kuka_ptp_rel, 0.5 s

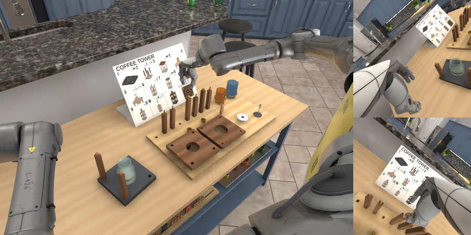R joints 40 62 -54 112 32 -72 75, 659 -336 236, 0 0 -100, 97 -25 0, 18, tips 15 27 134, 16 75 136, 7 47 80, -11 44 71. L joints 47 55 -44 93 71 -58 0, 726 286 263, 0 0 -100, -77 64 0, 60, tips 12 -13 134, 26 -89 135, 7 -89 135, -11 -44 71. Torso joints 861. Base. Camera 186 463 836, 42 -64 -65, -83 -56 2

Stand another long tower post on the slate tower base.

R: PTP_REL {A1 -3.67, A2 -1.47, A3 -0.70, A4 -3.91, A5 -3.80, A6 4.76, A7 -0.30}
R: GRIP(17.3)
L: PTP_REL {A1 -0.03, A2 0.03, A3 0.00, A4 0.12, A5 -0.07, A6 -0.01, A7 0.10}
L: GRIP(60.1)
